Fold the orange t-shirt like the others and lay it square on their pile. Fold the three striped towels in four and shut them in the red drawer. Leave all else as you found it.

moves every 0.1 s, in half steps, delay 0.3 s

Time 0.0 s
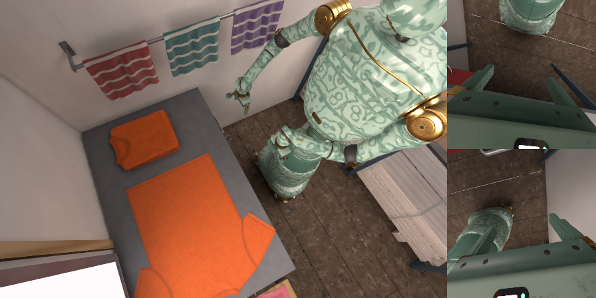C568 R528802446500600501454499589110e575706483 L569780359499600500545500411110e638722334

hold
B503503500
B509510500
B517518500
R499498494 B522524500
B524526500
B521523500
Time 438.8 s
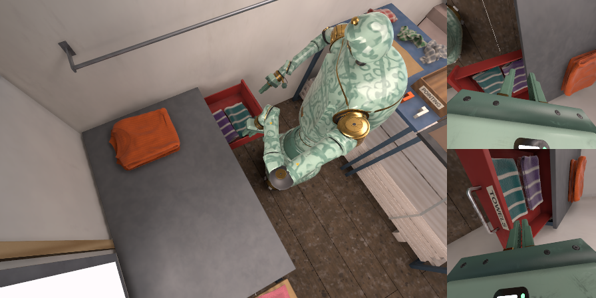C568 R560795468429561465445421473004e656738524 L529763374460592500408460499030e558707303

L496496484
hold
hold
R500502500 L500500500500502500500
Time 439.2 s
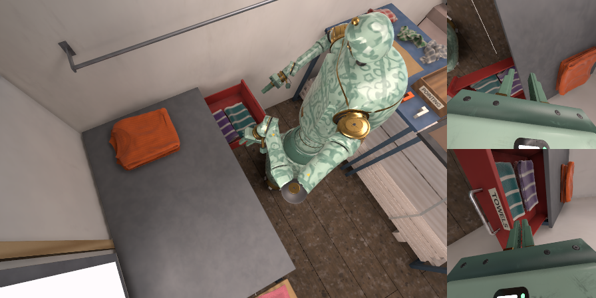C568 R563795468426556463450417475004e661738523 L526760365458591502409458503030e565704293

R502510500e496506503 L500510500e500514500
R502524500e493516507 L500526500e498534500
R500540500e489530510 L500540500e496552501
R498550500e489538508 L498550500e496562499
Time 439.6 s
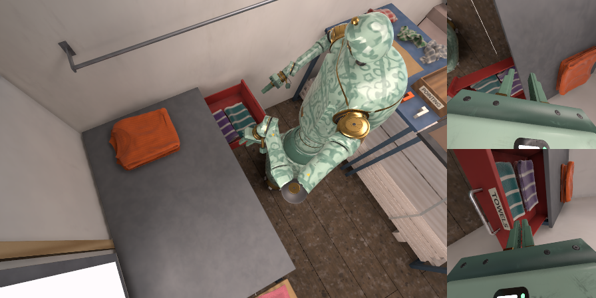C568 R563797468426556463450417476004e661739523 L526761365458591502409458504030e565705293

R500554500e490542503 L500556500e496564501
R500546500e492538503 L500546500e494556501
R502540500e494536503 L502540500e494552499
R500538500e495536505 L500538500500500498500e492550499
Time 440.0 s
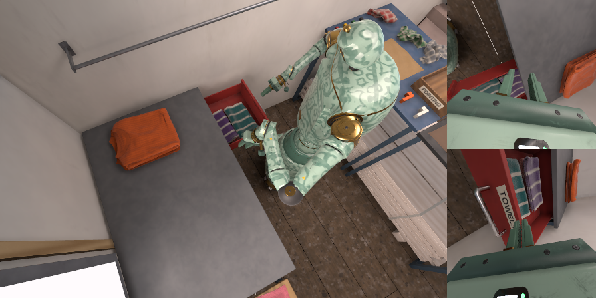C568 R563807468426556463450417476004e659746524 L526772365458591502409458504030e565718293

R500542500e494538503 L500542498e492552499
R500542500e494538503 L500542498e494554499
R500532500e495532507 L502532500500500502500e492548497
R500516500e495520509 L502514500e492534499
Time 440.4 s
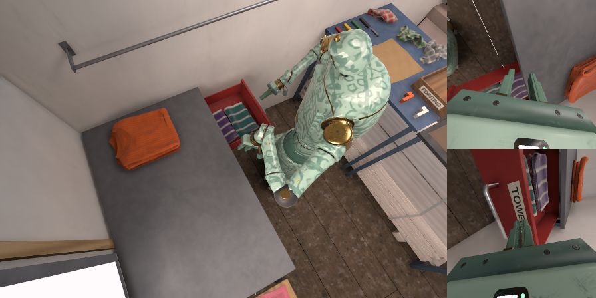C568 R563816468426556463450417475004e658754525 L526781365459591502409459504030e563729293

Le496516501
hold
hold
hold
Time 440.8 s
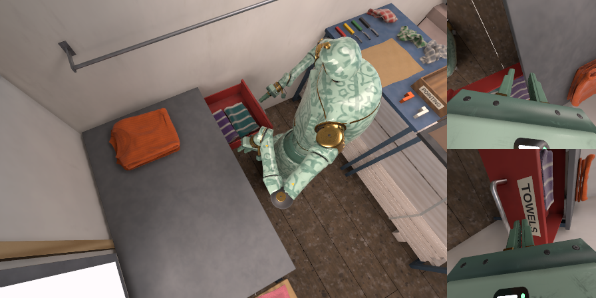C568 R563821468426556463450417475004e657759526 L526785365458591502409458504030e562736292

hold
R491500495
R482500490
R478500489
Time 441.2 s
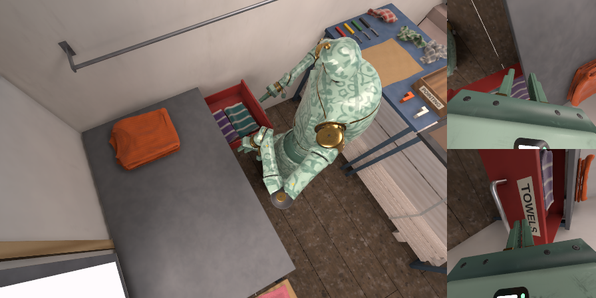C568 R563821468426556463450417475004e657759526 L526785365458591502409458504030e562736292

R478500487
R476500485
R472498486
R466498485
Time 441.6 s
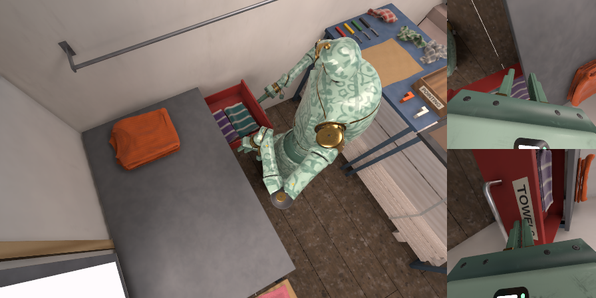C568 R559821465426556463450417476004e653762526 L526786365458591502409458504030e562736292

R461498481
R457498480
R454498476
R450498475
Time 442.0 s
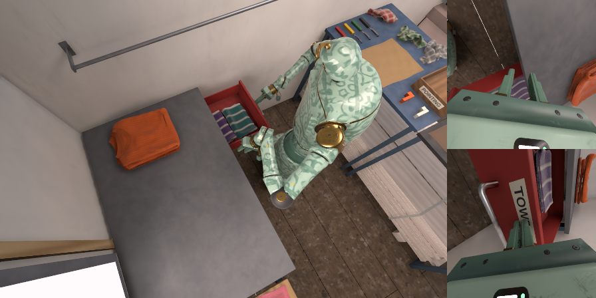C568 R552821462426556463450417475004e646766525 L526785365458591502409458504030e562736292

R446498473
R443498472
R443498470
R443498470
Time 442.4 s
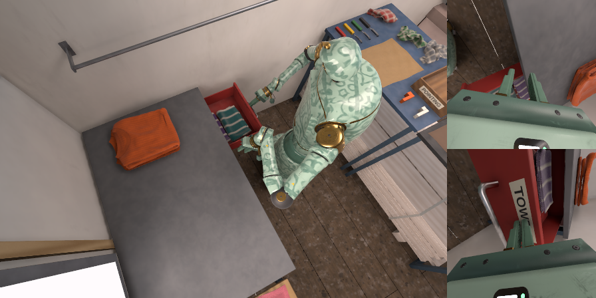C568 R541821457426556463450417475004e636771521 L526785365458591502409458504030e562736292

R443498470
R441498468
R443500470
R443500470
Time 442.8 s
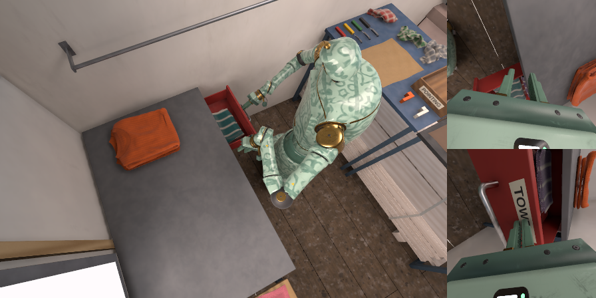C568 R529821451426556463450417476004e624776516 L526785365458591502409458504030e562736292

R443498470
R445498469
R447500471
R449498471
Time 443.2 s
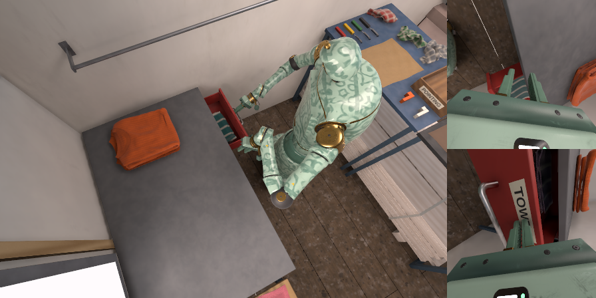C568 R516821445426556463450417476004e613778509 L526785365458591502409458504030e562736292

R452498472
R454500474500498500500
R458500476
R465500479
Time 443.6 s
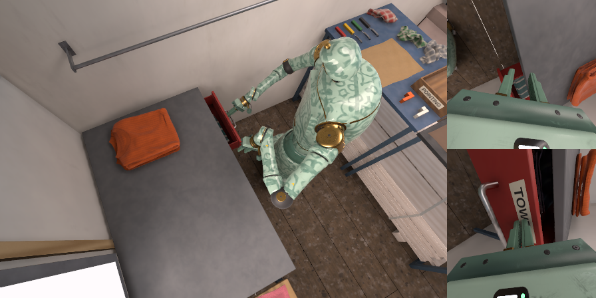C568 R505821439426556463450417476004e602779502 L526786365458591502409458504030e562736292

R469500482
R474500486
R480498489
R489498493
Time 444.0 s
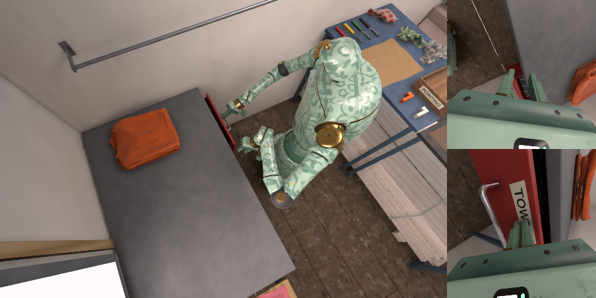C568 R496821435426556463450417475004e595777497 L526786365458591502409458504030e562736292

hold
hold
R500500498
R495500497
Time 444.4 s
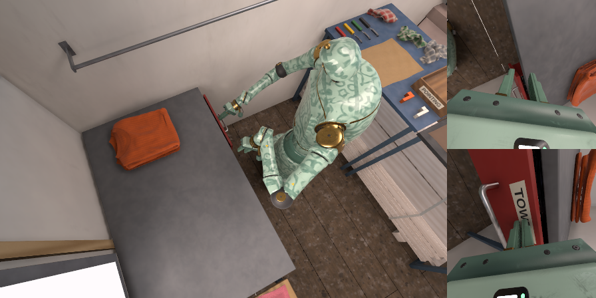C568 R494821434426556463450417475004e592777495 L526786365458591502409458504030e562736292

R493500495
R491500493
R489500493
R489500493
R491500493
R491500493
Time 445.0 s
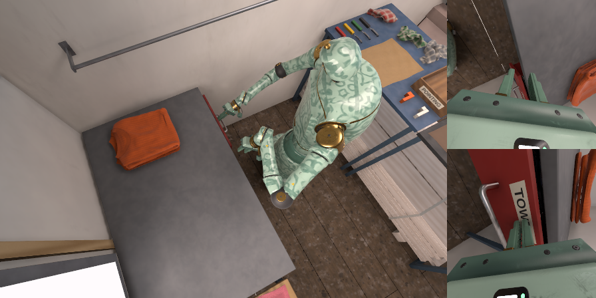C568 R492821433426556463450417475004e590776494 L526786365458591502409458504030e562736292

R491500493
R491500493
R491500493
R491500493
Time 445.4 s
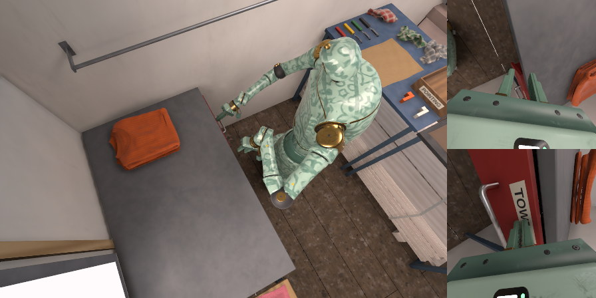C568 R490821432426556463450417475004e588776492 L526786365458591502409458504030e562736292

R491500493
R491498495
R490498497
R491498495
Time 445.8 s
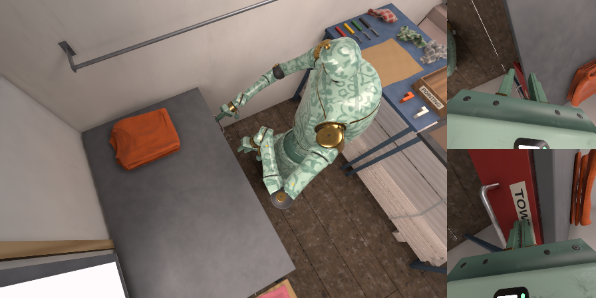C568 R488821430426556463450417475004e586775490 L526786365458591502409458504030e562736292

R489500495
R500500500
hold
hold
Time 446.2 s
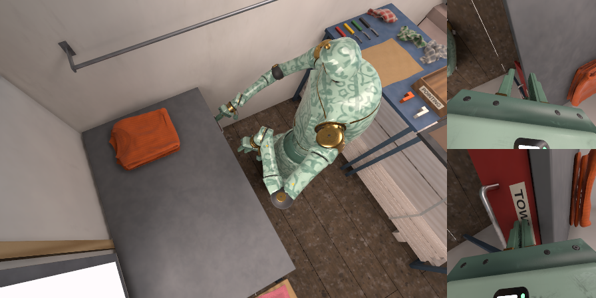C568 R486820429426556463450417475003e585774489 L526785365458591502409458504030e562736293

hold
hold
hold
R522492513500500500504 L500500500500500500508
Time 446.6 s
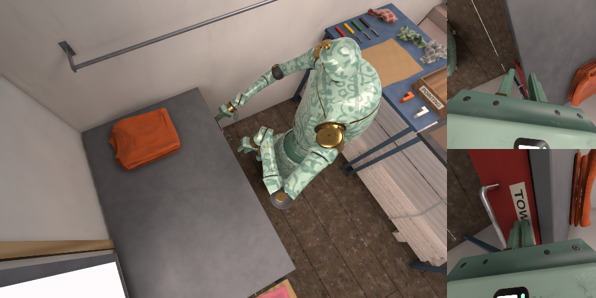C568 R486820429426556463450417475004e585775489 L526786365458591502409458504030e562736292

R546484526500500500506 L500500500500500500515
R557478530
R557476528502500502514 L502498500500500500507
R554474527502500500500
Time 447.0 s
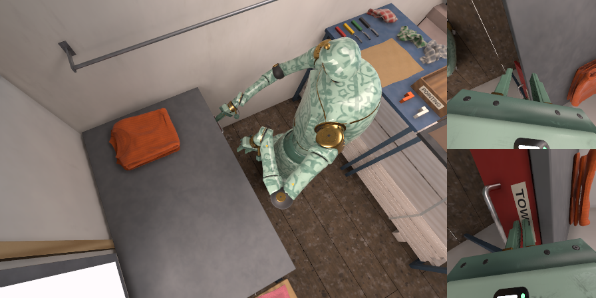C568 R491819432426556463450417475010e589776494 L526786365458591502409458504045e562736292

R552472527501500496514 L500498500500500500507
R550468527501500494500
R550466527503500495514 L502498500500500500507
R550464525503500495500 L502500500
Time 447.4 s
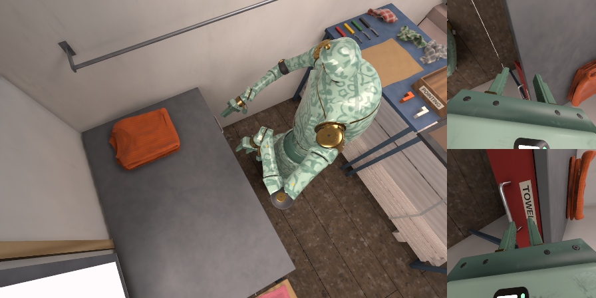C568 R503813438426557464449418474038e598776504 L526786365458591502409458504059e562736292

R550460525501500496514 L502500500500500500507
R546458526501500496500
R546456526503500494514 L500500500500500500507
R546454524503500494500
